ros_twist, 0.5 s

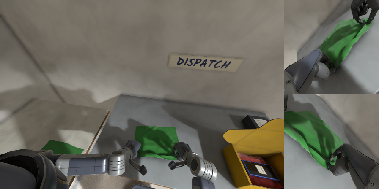R 357 -148 14, 0 0 -100, 97 26 0, 4, tips 16 34 123, 16 61 125, 7 44 67, -10 41 60, -21 40 55. L 318 89 21, 0 1 -100, -97 26 0, 0, tips 15 -37 124, 17 -55 126, 6 -44 69, -10 -41 59, -22 -40 54. Base. Head 10 42. Camera 114 15 687, 73 13 -67, 17 -98 0

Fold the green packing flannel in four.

right_twist: {linear: {x: -0.014, y: -0.002, z: 0.000}, angular: {x: 0.00, y: 0.00, z: 0.00}}
right_gripper: {position: 0.030}
right_thumb: {thumb_x: -0.002, thumb_y: -0.017, thumb_z: 0.000}
right_index: {index_x: -0.002, index_y: 0.010, index_z: 0.000}
right_middle: {middle_x: 0.000, middle_y: 0.000, middle_z: 0.005}
right_ring: {ring_x: 0.000, ring_y: 0.000, ring_z: 0.004}
right_little: {little_x: -0.001, little_y: 0.000, little_z: 0.003}
left_twist: {linear: {x: -0.002, y: -0.001, z: 0.016}, angular: {x: 0.00, y: 0.00, z: 0.00}}
left_gripper: {position: 0.012}
left_thumb: {thumb_x: 0.000, thumb_y: 0.007, thumb_z: 0.000}
left_index: {index_x: -0.001, index_y: -0.007, index_z: -0.001}
left_middle: {middle_x: 0.000, middle_y: 0.002, middle_z: 0.005}
left_ring: {ring_x: 0.000, ring_y: 0.001, ring_z: 0.005}
left_little: {little_x: -0.001, little_y: 0.000, little_z: 0.005}
cmd_vel: {linear: {x: 0.000, y: 0.000}, angular: {z: 0.000}}
head: {pan: 0.00, tilt: 0.00}
